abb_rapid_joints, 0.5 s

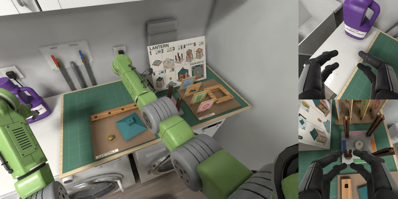R joints -20 52 21 24 100 129 -41, 676 -123 128, 8 -55 -83, -99 -15 1, 24, tips 18 -21 146, 18 19 146, -18 11 144, -18 -11 143. L joints 25 -18 81 64 131 115 -112, 531 459 200, 41 40 -82, 70 -71 0, 50, tips 18 33 146, 18 -33 146, -18 -33 147, -18 33 146. Torso joints 736. Base. Camera 112 -12 712, 65 -12 -75, -17 -98 0
T_ROB_R: MoveAbsJ [-20.3,51.8,21.4,24.1,99.9,128.6,-40.6], vmax, fine, tool0;
T_ROB_R: g_MoveTo 24.4;
T_ROB_R: Set_thumb [18.4,-21.0,146.3];
T_ROB_R: Set_index [18.4,19.4,146.4];
T_ROB_R: Set_middle [-18.4,11.5,143.7];
T_ROB_R: Set_ring [-18.4,-11.4,143.4];
T_ROB_L: MoveAbsJ [24.9,-17.7,81.4,63.7,130.7,115.2,-112.4], vmax, fine, tool0;
T_ROB_L: g_MoveTo 49.6;
T_ROB_L: Set_thumb [18.1,32.5,146.2];
T_ROB_L: Set_index [18.4,-33.1,146.2];
T_ROB_L: Set_middle [-18.4,-32.6,146.7];
T_ROB_L: Set_ring [-18.4,32.9,146.4];
Set_torso [735.7];
Set_base [0.0,0.0,0.0];

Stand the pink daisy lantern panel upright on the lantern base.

T_ROB_R: MoveAbsJ [-17.1,39.5,44.8,22.9,90.1,140.1,-57.2], vmax, fine, tool0;
T_ROB_R: g_MoveTo 38.6;
T_ROB_R: Set_thumb [18.4,-27.1,146.3];
T_ROB_R: Set_index [18.4,27.6,146.4];
T_ROB_R: Set_middle [-18.4,26.5,146.1];
T_ROB_R: Set_ring [-18.4,-26.4,146.3];
T_ROB_L: MoveAbsJ [24.8,-17.7,81.5,63.7,130.6,115.3,-112.3], vmax, fine, tool0;
T_ROB_L: g_MoveTo 49.4;
T_ROB_L: Set_thumb [18.8,32.2,146.1];
T_ROB_L: Set_index [18.4,-33.2,146.1];
T_ROB_L: Set_middle [-18.4,-32.8,146.7];
T_ROB_L: Set_ring [-18.4,32.6,146.5];
Set_base [-0.1,0.1,0.0];
